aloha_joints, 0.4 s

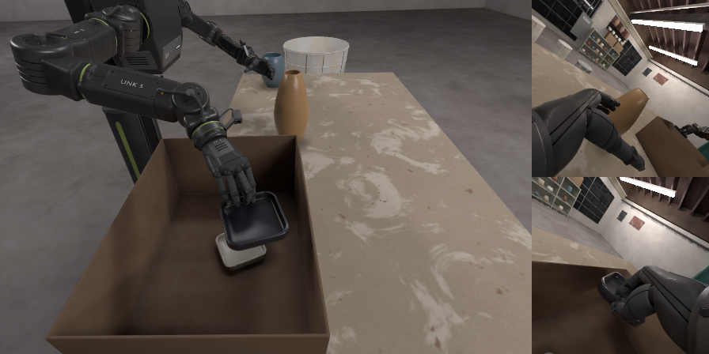R joints 70 94 -85 93 30 -48 86, 469 -666 222, 27 -25 -93, 53 -77 36, 0, tips 14 33 103, 18 46 106, 6 43 104, -11 39 102, -23 42 92. L joints 22 62 -52 122 -16 8 156, 421 72 215, -11 -99 -9, -99 11 2, 81, tips 13 10 103, 18 -89 104, 3 -89 105, -11 -90 102, -24 -88 86. Torso joints 702. Camera 543 -1051 572, -8 78 -62, 100 7 -4
[0.376, 1.079, -0.908, 2.127, -0.279, 0.131, 2.722, 1.00, 0.013, 0.010, 0.103, 0.018, -0.089, 0.104, 0.003, -0.089, 0.105, -0.011, -0.090, 0.102, -0.024, -0.088, 0.086, 1.230, 1.648, -1.478, 1.625, 0.531, -0.845, 1.505, 0.00, 0.014, 0.033, 0.103, 0.018, 0.046, 0.106, 0.006, 0.043, 0.104, -0.011, 0.039, 0.102, -0.023, 0.042, 0.092, 0.702]

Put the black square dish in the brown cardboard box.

[0.374, 1.079, -0.907, 2.127, -0.278, 0.132, 2.722, 1.00, 0.013, 0.010, 0.103, 0.018, -0.089, 0.104, 0.003, -0.089, 0.105, -0.011, -0.090, 0.102, -0.024, -0.088, 0.086, 1.084, 1.454, -1.582, 1.266, 0.415, -0.823, 1.852, 0.00, 0.012, 0.064, 0.085, 0.015, 0.019, 0.090, 0.004, 0.033, 0.098, -0.009, 0.034, 0.100, -0.023, 0.043, 0.092, 0.702]
